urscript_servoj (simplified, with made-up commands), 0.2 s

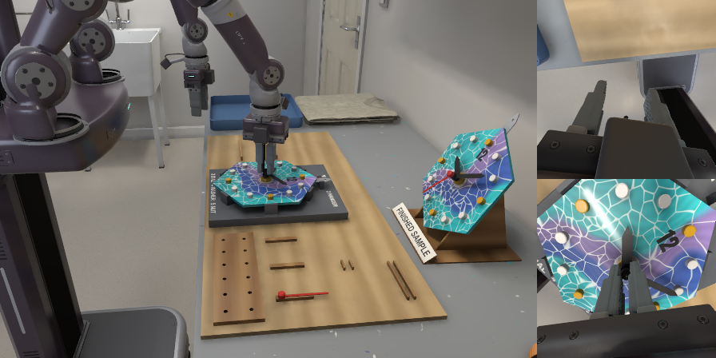R joints -15 33 30 82 1 34 126, 475 -79 90, 0 1 -100, 93 -37 0, 12. L joints 14 5 36 121 -1 18 -30, 314 252 130, 0 0 -100, -29 -96 0, 51. Torso joints 722. Base. Camera 379 -992 530, 10 88 -46, 99 -11 0
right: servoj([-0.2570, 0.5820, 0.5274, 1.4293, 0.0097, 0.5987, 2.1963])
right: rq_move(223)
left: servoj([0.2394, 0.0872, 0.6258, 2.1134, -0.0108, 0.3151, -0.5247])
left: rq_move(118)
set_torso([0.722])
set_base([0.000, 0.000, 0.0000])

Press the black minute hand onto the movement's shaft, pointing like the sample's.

right: servoj([-0.2562, 0.5849, 0.5294, 1.4288, 0.0097, 0.5939, 2.1954])
right: rq_move(255)
set_base([0.000, 0.000, -0.0001])
